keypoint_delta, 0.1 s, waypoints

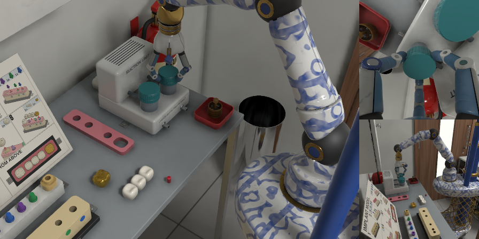R -4 901 1137, -1 100 -1, -86 0 51, 51, tips 0 -33 146, 29 16 146, -29 17 146. Base. Camera 1024, 2 69 72, 100 -3 0

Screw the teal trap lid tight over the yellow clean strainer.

R499500500479499497522499506t500520493i476487489m524485489 B500500500
